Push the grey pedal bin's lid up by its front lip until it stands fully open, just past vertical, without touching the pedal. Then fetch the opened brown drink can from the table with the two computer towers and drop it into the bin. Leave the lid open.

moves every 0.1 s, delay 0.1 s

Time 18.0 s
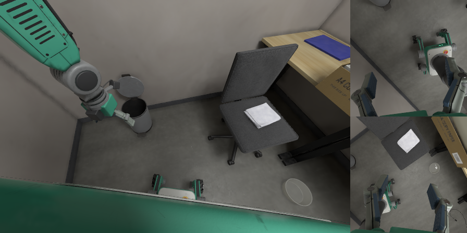C558 R640522324512597521584501446076e586448243 L444602307500600500599500489116e440465290 E507557

B474455494
B477459495
B480464495
B483470496
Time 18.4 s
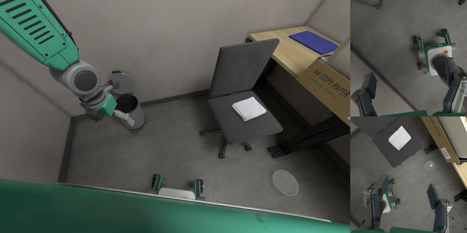C558 R640522324512597521584501446076e585448244 L444602307500600500599500489116e438465291 E507557

B486476497
B489481497
B492487498
B496493499
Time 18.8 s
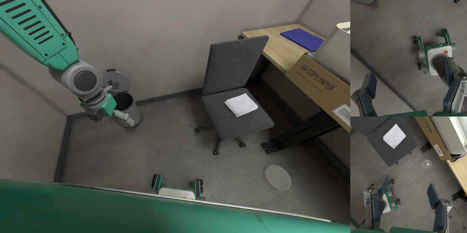C558 R640522324512597521584501446076e583448245 L443602307500600500599500489116e436465291 E507557

B498496500
B498495499
B496489499
B494482498
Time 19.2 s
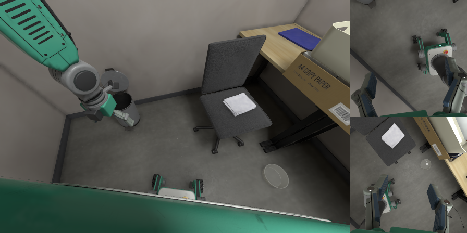C558 R640521324513597520584500446076e585448244 L444602306500600500599500489116e438465291 E507557

R505500497 B491475498
B489470497
B487464497
L503498499 B484459496
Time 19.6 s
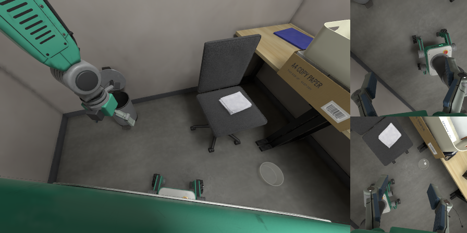C558 R641521323513597520584500446076e589449244 L445602306500600500599500489116e442464290 E507557

B482454496
B480450495
B479445494
B477441494
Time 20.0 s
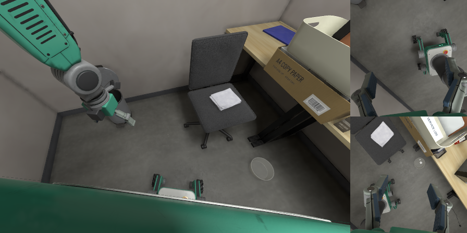C558 R641521323513597521584500446076e587448245 L445602306500600500599500489116e440464291 E507557

B476438494
B475434493
B474432493
B473429493
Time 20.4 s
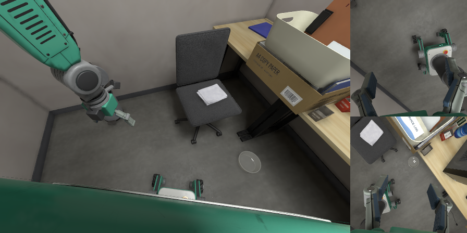C558 R641521323513597521584500446076e590448243 L445602306500600500599500489116e443465289 E507557

B472428493
B471427492
B471427492
B472427493
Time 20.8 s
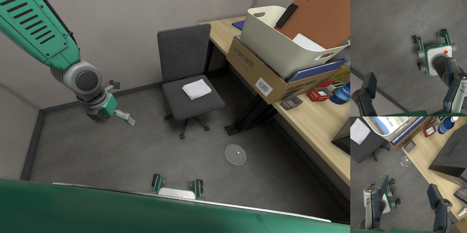C558 R641521323513597521584500446076e589448243 L445602306500600500599500489116e442465289 E507557

B472428493
B473429493
B473431493
B474433493
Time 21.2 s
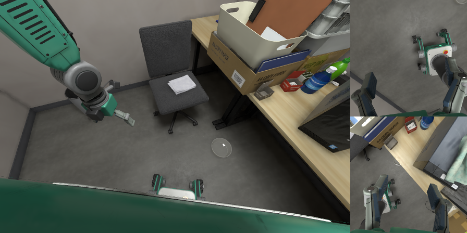C558 R641522324512597521584501446076e588448243 L444602307500600500599500489116e441465290 E507557

B475436493
B477439494
B478443494
B480447495
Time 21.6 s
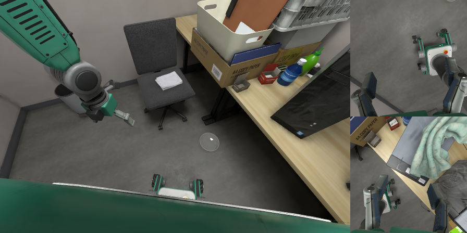C558 R640522324512597521584501446076e587448244 L444602307500600500599500489116e440465290 E507557

B482452495
B483457496
B485462496
B487467497
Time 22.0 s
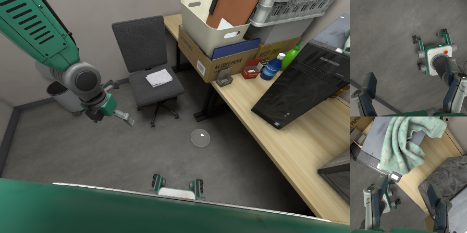C558 R640522324512597521584501446076e585448244 L444602307500600500599500489116e438465291 E507557

B490473497
B492479498
B495486498
B497492499
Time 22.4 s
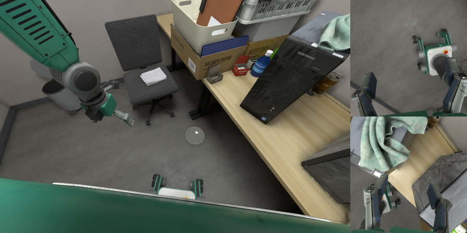C558 R640522324512597521584501446076e583448245 L443602307500600500599500489116e436465292 E507557

hold
hold
hold
hold
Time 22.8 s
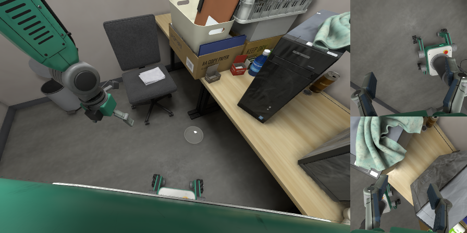C558 R640521324513597521584500446076e584448245 L444602307500600500599500489116e437465291 E507557

hold
hold
B502498500
R499498499 B507492499
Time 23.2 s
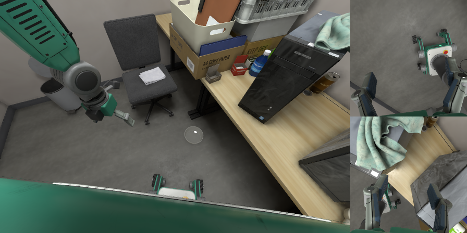C558 R641521324513597521584501446076e585448245 L444602306500600500599500489116e438465291 E507557

B516482499
B525472498
B533463497
B539456496
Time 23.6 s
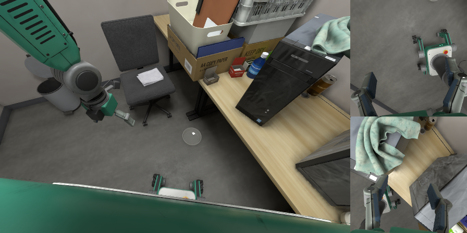C558 R641520324513597521584500446076e591449247 L446602307501600500599499489116e444465293 E507557

B543451496
B544450496
B543451496
B541455496
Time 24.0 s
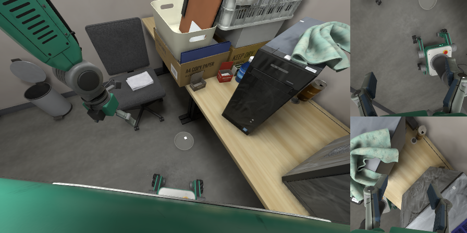C558 R641522324512597521584501446076e588449247 L445602306500600500599500489116e441465293 E507557

B536461497
B529468498
B521477498
B512487499
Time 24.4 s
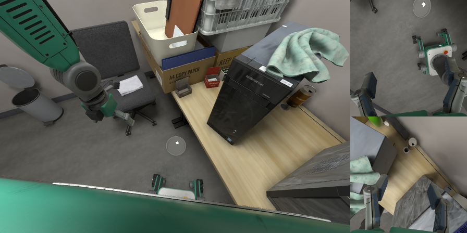C558 R639522324512597520584501446076e582448244 L443602306500600500599500489116e435465291 E507557

hold
hold
hold
hold
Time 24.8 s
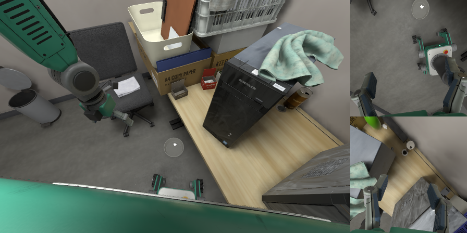C558 R639521324513597521584500446076e582448245 L443602306500600500599500489116e436465292 E507557

hold
hold
hold
hold
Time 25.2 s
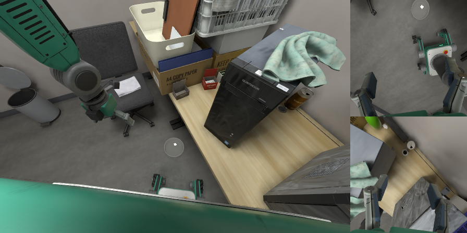C558 R641521324513597520584500446076e585448245 L445602306500600500599500489116e438465291 E507557

hold
hold
R502511504501501499500
R507525509501502499500
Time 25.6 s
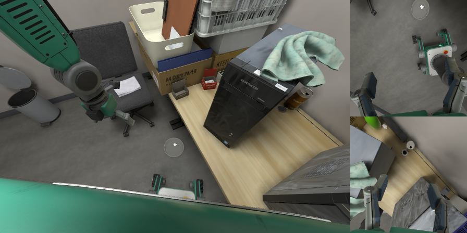C558 R641522324513597521584501446076e585449246 L444602306500600500599500489116e438465291 E507557

R512540513501503499500
R515545516502504499500
R515548517502504498500
R515547516502504498500
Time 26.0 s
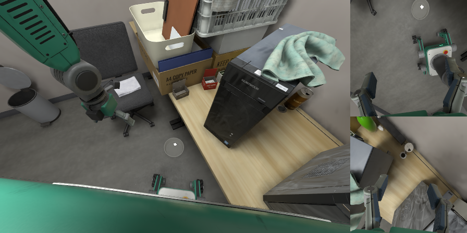C558 R647541331515596522581500442076e591454256 L444602307500600500599500489116e438465291 E507557

R513546516502504498500
R512546517503504498500
R510545517503503498500
R509544516502503498500
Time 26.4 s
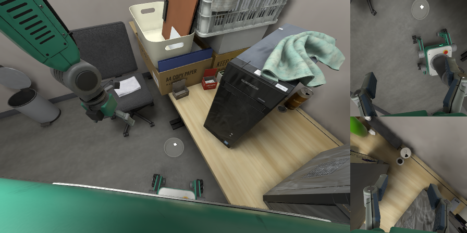C558 R652561338518596523578500437076e597464268 L444602306500600500599500489116e438465291 E507557

R507542516502502498500
R506542516502502498500
R504541516502502499500
R503540516501502499500
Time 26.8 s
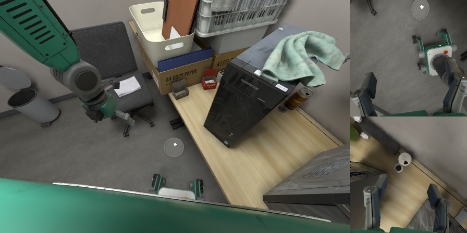C558 R655579345521595524576500435076e602475278 L444602306500600500599500489116e438465291 E507557

R502539516501502499500
R502539515502502499500
R502533512502501499500
R501525509501501499500
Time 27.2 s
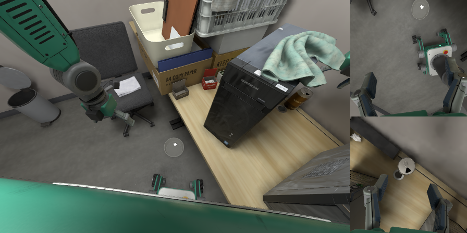C558 R657594350522594525574500433076e605487287 L444602306500600500599500489116e438465291 E507557

R500512505
hold
hold
hold
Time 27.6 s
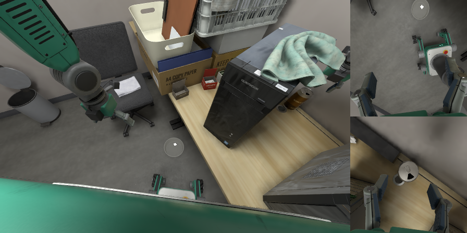C558 R657599352523594525574500433076e605491289 L444602306500600500599500489116e438464291 E507557

R499498499
hold
hold
R500498499
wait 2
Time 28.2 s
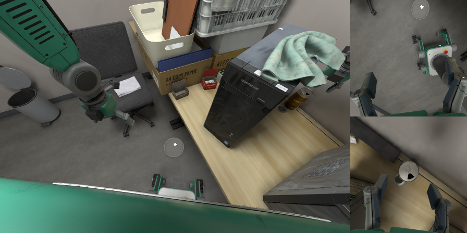C558 R657599353523594525574500433076e605491289 L444602306500600500599500489116e438464291 E507557

hold
R502511502
R504524505
R506532507
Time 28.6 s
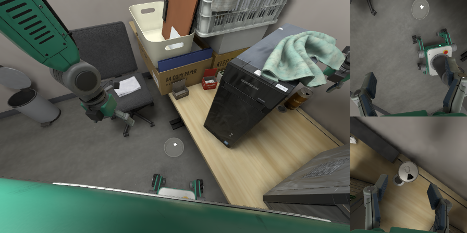C558 R658602353523594525574500433076e607495291 L444602306500600500599500489116e438465291 E507557

R507530508501500499500
R506527507
R505525506
R505522505
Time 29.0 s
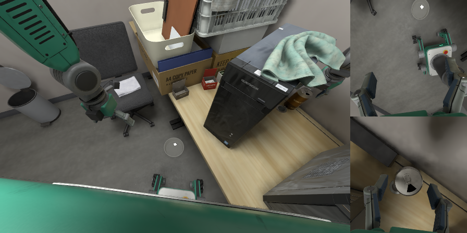C558 R661615357523594525574500433076e610507294 L444602306500600500599500489116e438464291 E507557

R504520505
R502511503
R500503500
hold
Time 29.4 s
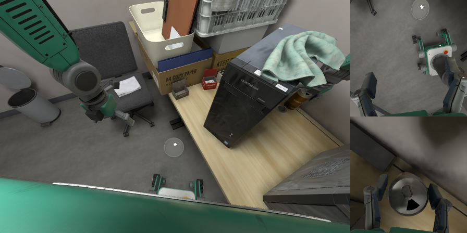C558 R663623359523594525574500433076e611513295 L444602306500600500599500489116e437464290 E507557

R499497498500500500477
hold
hold
hold
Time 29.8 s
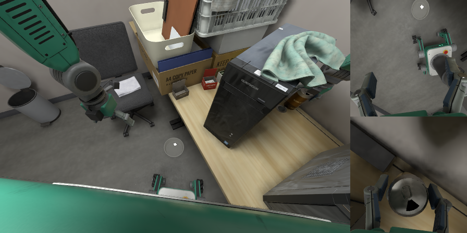C558 R663623358523594525574500433060e611513295 L444602306500600500599500489116e437464291 E507557

hold
hold
R499498499501500500493
R499498499501500500504
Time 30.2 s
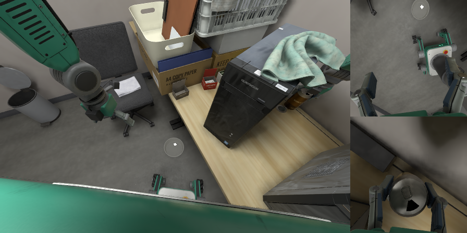C558 R663623358523594525574500433058e611513295 L444602306500600500599500489116e438464291 E507557

hold
hold
hold
hold
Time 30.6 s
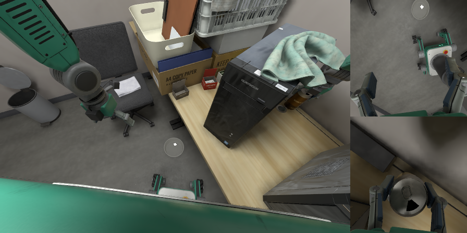C558 R663623358523594526574500433057e611513295 L444602306500600500599500489116e438464291 E507557

hold
R497484498
R494468495499501500500
R491453489
R488449483499500500500
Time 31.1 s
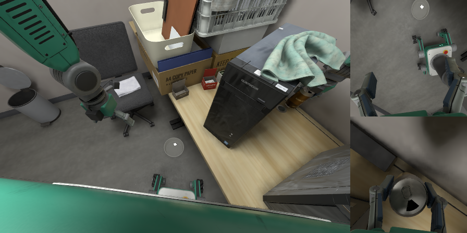C558 R662615357523594525573500432057e609504293 L444602306500600500599500489116e437464290 E507557

R488445480
R489443479499499500500
R491442479499498500500
R492442479
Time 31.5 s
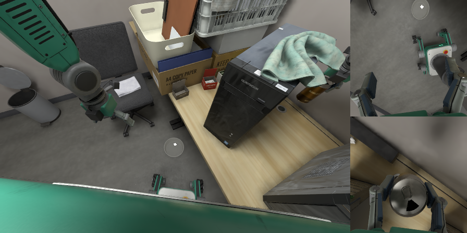C558 R657593350523594525574500433057e604483284 L444602306500600500599500489116e438465291 E507557

R492442479500498500500
R492442479500497500500
R491442480499497500500
R489442480499497501500
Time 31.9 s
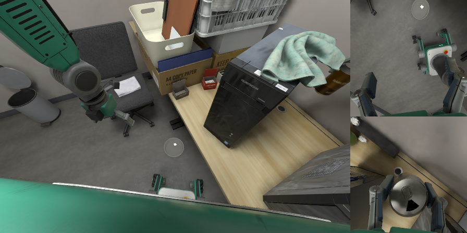C558 R655571342522594527577500436057e599467271 L444602306500600500599500489116e438465291 E507557

R487442481499497500500
R486442481500496500500e479475472
R484442482499496500500e478477472
R484442482499497500500
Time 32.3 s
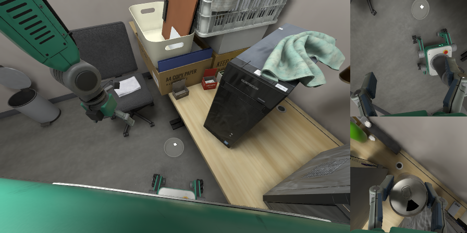C558 R650548334521594528580500439057e591455258 L444602306500600500599500489116e438465291 E507557

R484443482499497500500
R484447483500496500500
R487456486
R491469490500498500500
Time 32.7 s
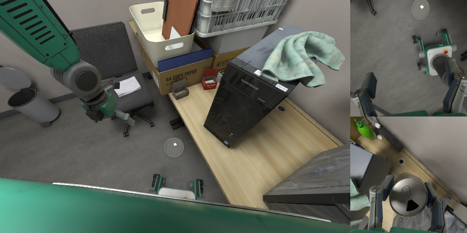C558 R643525327520594529582500443057e584449246 L444602306500600500599500489116e438465291 E507557

R495483495
hold
hold
hold
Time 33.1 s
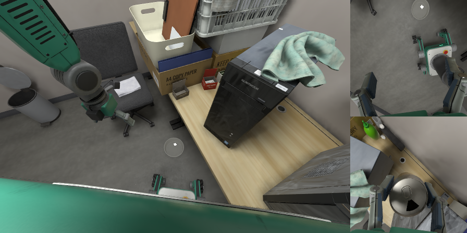C558 R643521326519594528583500444057e583448244 L445602307500600500599500489116e438465291 E507557

hold
B495504500
B485513500
R497497497500500500500 B474524500
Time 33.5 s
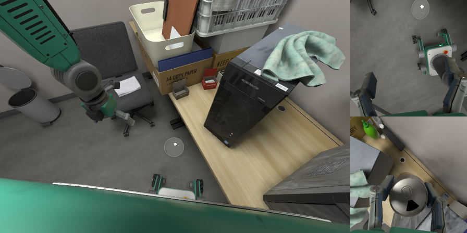C558 R642522326519594528583500444057e581448243 L444602306499600499599501489116e436465290 E507557

B465533500
B458539500
B453543500
B452543499
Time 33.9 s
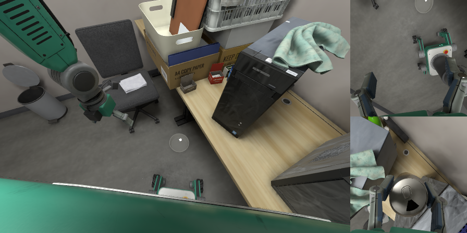C558 R640521326519594528583500444057e580447243 L443602306500600500599500489116e435465292 E507557

B455541499
B460536500
B467529500
B477520500
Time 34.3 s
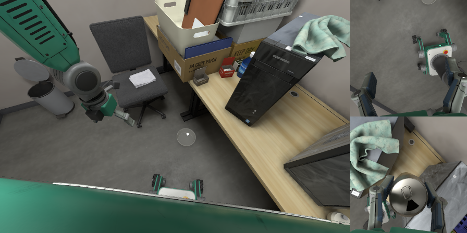C558 R643520326520594528583500444057e586448246 L445602307501600500599499489116e441465293 E507557

B488510500
B494508500
B493515500
L502498499 B488529500
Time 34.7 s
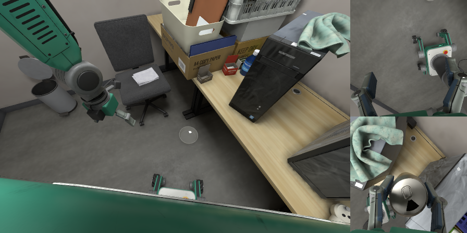C558 R643522326519594528583500444057e583448244 L445602307500600500599500489116e438465290 E507557

B482543500
B477553500
B474558500
B474558499
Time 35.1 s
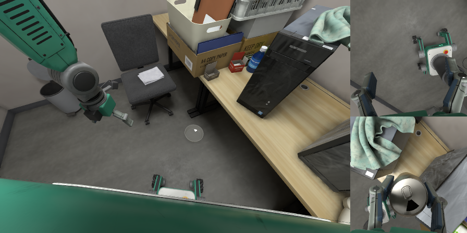C558 R640520326520594528583500444057e582447245 L442602307500600500599500489116e438465293 E507557

B476553499
B479544500
B484532500
B490519500
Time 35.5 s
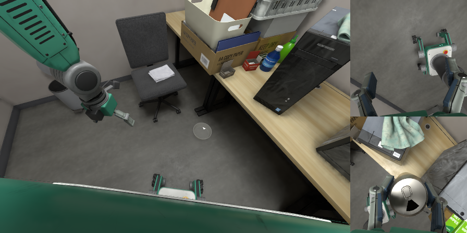C558 R643520326520594528583499444057e586448244 L446603307501600500599499489116e441465291 E507557

B497509501
B500511507
B502524515
B503541523
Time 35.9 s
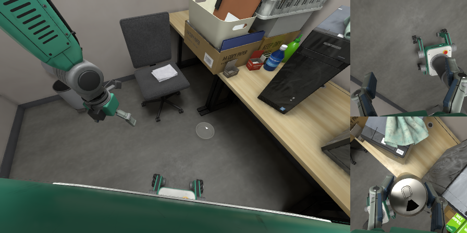C558 R643523326518594528583501444057e582448244 L444601307499600500599501489116e436465291 E507557

B503554529
B503563534
B503565536
B503563536
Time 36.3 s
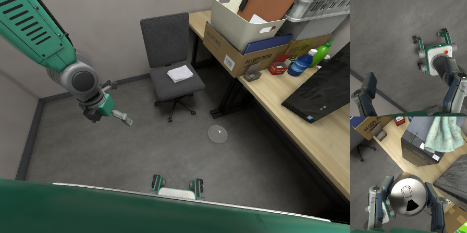C558 R639520326520594528583499444057e578447244 L442602307500600500599500489116e433465292 E507557

B502556534
B502546529
B502534522
B502521514
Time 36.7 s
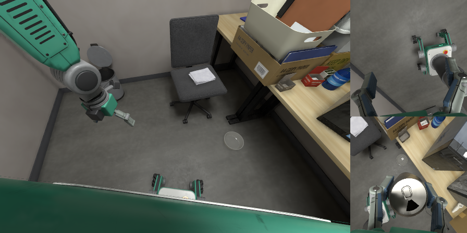C558 R643520326520594528583499444057e587448243 L446603306501600500599499489116e442464291 E507557

B502510507
B506509510
B513517519
B522530531
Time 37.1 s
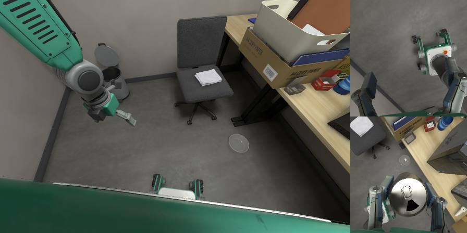C558 R643522326518594529583502444057e583448243 L444601307499600500599501489116e438465291 E507557

B529541542
B535549550
B538553556
B540554558
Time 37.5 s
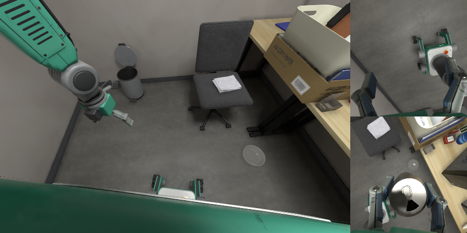C558 R640521326519594528583500444057e578447244 L442602307500600500599500489116e433465292 E507557

B539553559
B537549556
B533543550
B528536542
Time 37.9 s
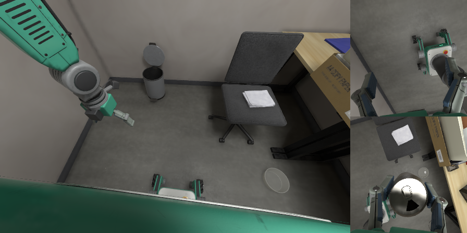C558 R642521326520594528583499444057e584448243 L445602306501600500599499489116e439465290 E507557

B521528532
B513518520
B507508509
B508503508
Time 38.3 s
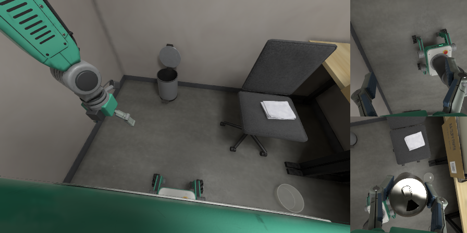C558 R643520325520594528583499444057e586448243 L446602306501600500599499489116e441464290 E507557

B518505516
B530509526
B541514536
B550518545
